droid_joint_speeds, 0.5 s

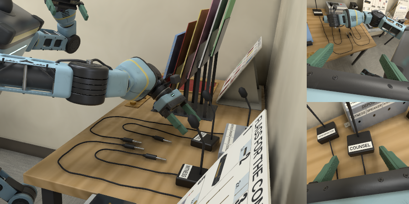R joints 115 2 -96 64 -146 90 102, 710 -76 51, 65 -45 -61, -58 -82 -1, 96. L joints 89 60 9 143 120 -85 -149, 302 202 354, 39 -77 -50, -84 -52 14, 110. Torso joints 337. Camera 489 -965 434, 10 94 -33, 99 -9 6

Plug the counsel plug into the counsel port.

[-0.07, 0.01, -0.03, -0.17, -0.04, -0.17, -0.04, 0.13, 0.00, 0.00, 0.00, 0.00, 0.00, 0.00, 0.00, 0.00, 0.000]
